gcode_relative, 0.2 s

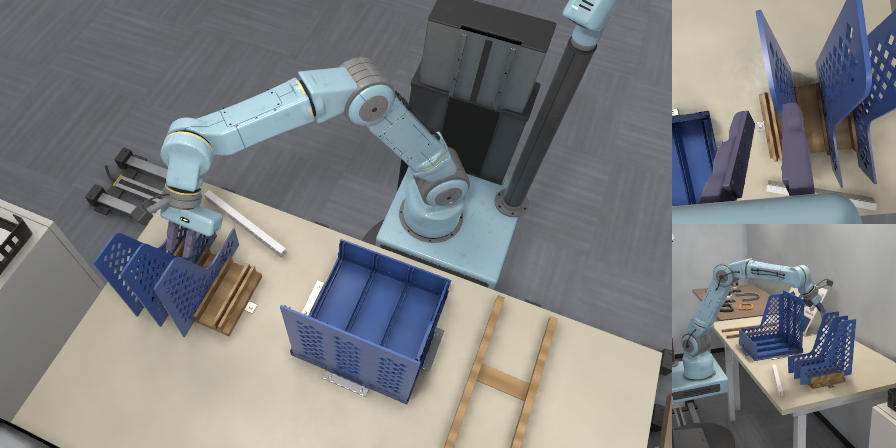R 547 -382 290, 61 -2 -79, 0 -100 2, 24. Base. Camera 912 112 1252, -47 -21 -86, -40 92 -1

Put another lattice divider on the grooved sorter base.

G91 G1 X10.8 Y1.8 Z-14.1 A-0.2 B0.7 C0.0 S24.0
